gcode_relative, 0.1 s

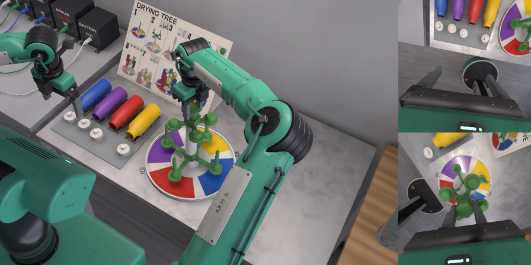R 620 48 264, -1 -1 -100, 97 -24 -1, 38. L 423 357 283, 1 -1 -100, 2 -100 1, 110. Base. Camera -48 -359 1141, 54 31 -78, 54 -84 4

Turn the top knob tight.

T1 G91 G1 X0.0 Y0.0 Z0.0 A-0.1 B0.0 C0.2 S51.2
